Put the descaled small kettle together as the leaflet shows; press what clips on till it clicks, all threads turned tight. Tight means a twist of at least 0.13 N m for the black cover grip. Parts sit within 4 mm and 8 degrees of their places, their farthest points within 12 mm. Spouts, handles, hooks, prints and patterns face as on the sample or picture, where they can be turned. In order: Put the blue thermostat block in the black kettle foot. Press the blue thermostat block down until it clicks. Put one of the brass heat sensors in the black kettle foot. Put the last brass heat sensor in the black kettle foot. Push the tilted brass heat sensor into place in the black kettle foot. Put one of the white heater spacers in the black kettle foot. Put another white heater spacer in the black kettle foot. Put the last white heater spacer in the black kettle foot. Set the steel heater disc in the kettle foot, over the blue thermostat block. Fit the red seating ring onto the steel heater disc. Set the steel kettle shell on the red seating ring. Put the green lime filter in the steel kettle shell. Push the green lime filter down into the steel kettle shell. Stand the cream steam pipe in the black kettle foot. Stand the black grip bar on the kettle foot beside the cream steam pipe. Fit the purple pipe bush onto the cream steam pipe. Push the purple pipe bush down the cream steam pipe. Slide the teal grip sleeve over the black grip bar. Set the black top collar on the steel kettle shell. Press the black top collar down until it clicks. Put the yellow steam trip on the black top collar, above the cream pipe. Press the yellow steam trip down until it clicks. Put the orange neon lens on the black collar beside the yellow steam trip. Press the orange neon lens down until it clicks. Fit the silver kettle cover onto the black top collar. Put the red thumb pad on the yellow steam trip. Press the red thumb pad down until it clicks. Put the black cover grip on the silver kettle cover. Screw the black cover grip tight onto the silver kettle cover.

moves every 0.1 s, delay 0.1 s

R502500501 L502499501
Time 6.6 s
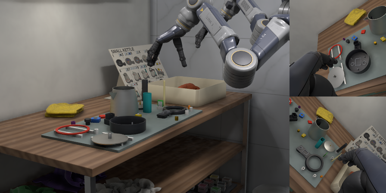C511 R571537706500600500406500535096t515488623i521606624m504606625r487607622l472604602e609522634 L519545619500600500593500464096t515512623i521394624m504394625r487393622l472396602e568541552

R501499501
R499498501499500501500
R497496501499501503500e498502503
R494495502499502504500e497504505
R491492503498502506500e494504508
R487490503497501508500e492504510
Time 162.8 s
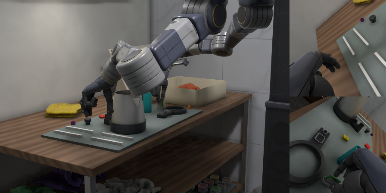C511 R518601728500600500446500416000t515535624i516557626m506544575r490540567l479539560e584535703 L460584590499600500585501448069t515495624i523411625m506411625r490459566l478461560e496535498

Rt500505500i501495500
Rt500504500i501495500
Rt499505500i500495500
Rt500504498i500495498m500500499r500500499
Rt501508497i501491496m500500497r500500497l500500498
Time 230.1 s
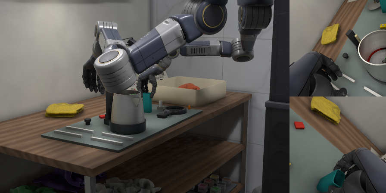C511 R502591713500600500411500545030t515525624i521570625m504570625r488564622l472566609e605540701 L459568621499600499540499408024t515473624i521434625m504434626r488433621l472431609e479538522

R496469493500488500500e497479511
R490466485500483500500e491479510
R482471475499482500500e482483508
R478476469499482500500e476486506
R477478468500482500500e473488504
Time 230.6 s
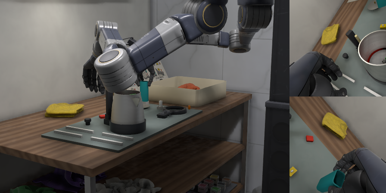C511 R496576705500600499402500520030t515525624i521569625m504570625r488563622l472565609e599530706 L459568621499600499540499408024t515473624i521434625m504434626r488433621l472431609e479538522

R477477468500481500500e472488503
R477477468500481500500e470488501
R477478468500482500500e469488499 L501499499
R477478469500482500500e468488497
R478477469500482500500e467489495
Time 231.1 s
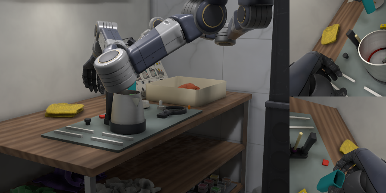C511 R483564688501600499401501484030t515525624i521570625m504570625r488563622l472565609e582523706 L459568620499600499540499408024t515473624i521434625m504434626r488433621l472431609e479538522

R477477468500482501500e467488493
R477478468500482501500
R478478469500482500500
R479480470500482500500
R480483471499483500500
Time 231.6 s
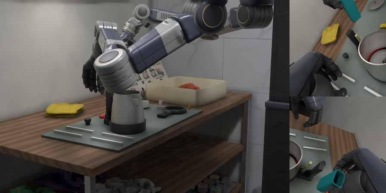C511 R470552671501600500413501451030t515525624i521570625m504570625r488563622l472565609e563516701 L459568620499600499540499408024t515473624i521434625m504434626r488433621l472431609e479538522

R485492478499486500500
R492504488500490501500
R498509496500495501500
R501505500500498500500
hold
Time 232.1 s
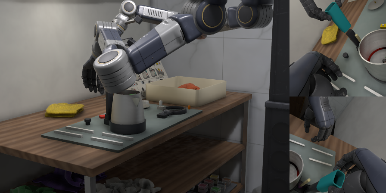C511 R464551663501600499424500435030t515525624i521570625m504570625r488563622l472565609e556516696 L459568620499600499540499408024t515473624i521434625m504434626r488433621l472431609e479538522

R502499500
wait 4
R502500500
hold
R502499500
hold
R501500500
R501503500e500499500
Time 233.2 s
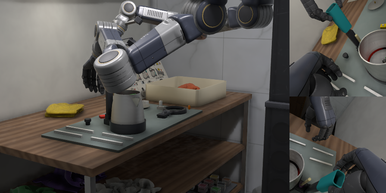C511 R464551663501600499424500435030t515525624i521570625m504570625r488563622l472565609e556517696 L459568620499600499540499408024t515473624i521434625m504434626r488433621l472431609e479538522

R501507499
R501509500499500500500
R501512500
R501518500
R501523500
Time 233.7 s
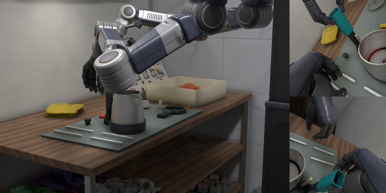C511 R464556663501600498424500435030t515525624i521570625m504570625r488563622l472565609e556520695 L459568620499600499540499408024t515473624i521434625m504434626r488433621l472431609e479538522

R502528499
R502530500e501513497
R501531500e501513496
R501531500e501512496
R502528500e500511496
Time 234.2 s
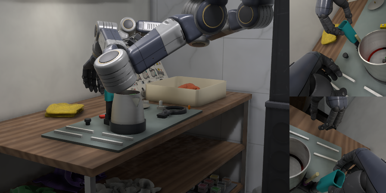C511 R464571663501600498424500435030t515525624i521569625m504570625r488563622l472565609e557526694 L459568620499600499540499408024t515473624i521434625m504434626r488433621l472431609e479538522

R502524500e500512495
R502518500
R501513500
R501510500
R502509500
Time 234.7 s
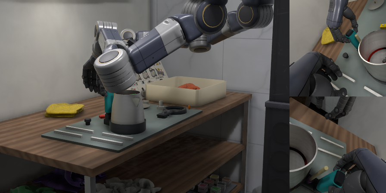C511 R464580663501600498424500435030t515525624i521569625m504570625r488563622l472565609e558530692 L459568620499600499540499408024t515473624i521434625m504434626r488433621l472431609e479538522

R502508500
R502508501
hold
hold
R501504500
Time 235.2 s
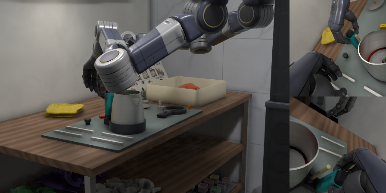C511 R464582663500600498424499435030t515525624i521569625m504569625r488563622l472565609e558531692 L459568620499600499540500408024t515473624i521434625m504434626r488433621l472431609e479538522

R501501500
R502501500
R502501500
hold
hold
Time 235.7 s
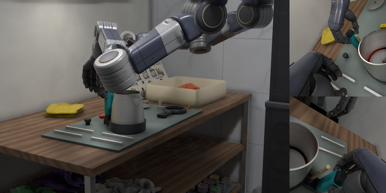C511 R464581663501600498424500435030t515525624i521569625m504569625r488563622l472565609e558531692 L459568620499600499540499408024t515473624i521434625m504434626r488433621l472431609e479538522

R501499500
hold
hold
hold
Rt502520495i499487497m501492498 L504499502t500502500i500498500m500497500r500498500l500498500
Rt501509498i499494499m501497499 L505499504500499500500t500511500i500489500m500489500r500489500l500489500
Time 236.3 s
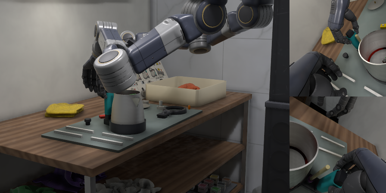C511 R464581663501600498424500435030t515525624i521569626m504570625r488563622l472565609e558531692 L459568621499600499540499408025t515473624i521433625m504433626r488433621l472431609e479538522

R502498500t500499500i500501500m500501500 L506500505499498500500t500515500i500485500m500485500r500488500l500486500
R502495500t500498500i500502500m499502500r500502500l500502500 L507500507499498501500r500488500l500488500
R501488500t500497500i501503500m499503500r500504500l500504500 L517499518500496501500
R501481500t500497500i500504500m500504500r500505500l500505500 L527499531500493500500
R504472503500502500500t500496500r500510500l500510500 L533499538500492500500e488498543
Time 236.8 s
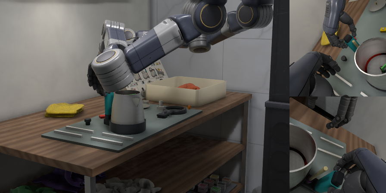C511 R464577663501600499424500435037t515521624i521573626m503573626r488567622l472569609e558529693 L466568629499600498546499411054t515488624i521419625m504419626r488418622l472416610e476539531

R508465509500505500500t500498500 L534498540500492500500e489496548
R515471520500510500500 L534498540500491500500e493497552
R521482530500516500500 L534499540500491500500e498498554
R525488534500518500500 L535499540500491500500e502496555
R525488534500518500500 L535499540501491501500e507495555
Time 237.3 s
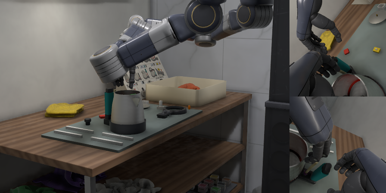C511 R472564675501600499412500453041t515519624i521575626m504575626r488575622l472577609e569524701 L485568651500600498560498420054t515488624i521419625m504418626r488418622l472415610e474536560

R524488534500518500500 L534498539501491501500e511494554
R524488533501518499500 L533499538500492500500e516493553
R524488533501518499500 L533499539500492500500e521493552
R523488533501518500500 L534499539501491500500e525491550
R523488533500518500500 L534499538501491500500e529490548
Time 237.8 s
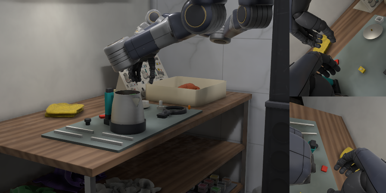C511 R485558695500600499401500486041t515519624i521575626m504575626r488575622l472577609e586522707 L503568673500600498573499432054t515488624i521419625m504418626r488418622l472415610e484532589

R523488532500518500500 L534498538501492500500e533489545
R523488531501517500500 L534501538501492500500e537488542
R521489529501516500500 L532505537501492500500
R516491521500512500500e513493502 L529516533501492500500
R510494513500508499500 L524529526501494500500
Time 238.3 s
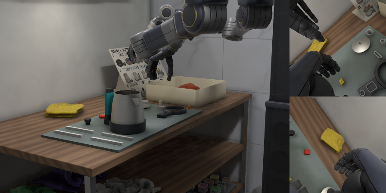C511 R496552711500600499401500517041t515519624i521575626m504575626r488575622l472577609e598518709 L521571694500600498583499444054t515488624i521418625m504418626r488418622l472415610e505527611

R504497505 L515541516501496500500
R500499500501501500500 L506548507
L501550501
L500547498
R501499498 L500535498e510509500
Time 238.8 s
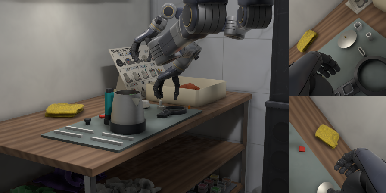C511 R497551713500600500402500520041t515519624i521575626m504575626r488575622l472577609e599518710 L525596699500600498585499447054t515488624i521418625m504418626r488418622l472415610e517535613

L500521498
L500509498
L500503498500500500500
hold
hold
